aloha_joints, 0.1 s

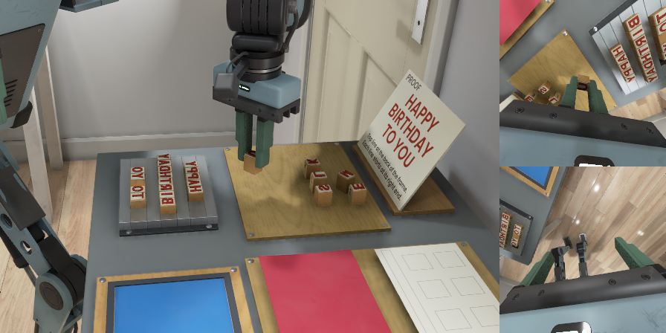R joints 143 49 -87 126 -67 97 -102, 387 -192 194, 0 0 -100, 0 -100 0, 110. L joints 124 33 -90 96 92 -91 -29, 538 145 76, 1 0 -100, -100 5 -1, 20. Torso joints 339. Base. Camera 963 -469 493, -50 71 -51, 81 59 4
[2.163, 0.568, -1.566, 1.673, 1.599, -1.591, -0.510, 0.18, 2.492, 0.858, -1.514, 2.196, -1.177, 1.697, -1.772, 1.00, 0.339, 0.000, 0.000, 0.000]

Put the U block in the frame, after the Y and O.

[2.185, 0.593, -1.581, 1.871, 1.626, -1.580, -0.076, 0.00, 2.494, 0.858, -1.513, 2.195, -1.176, 1.698, -1.772, 1.00, 0.338, 0.000, 0.000, 0.000]
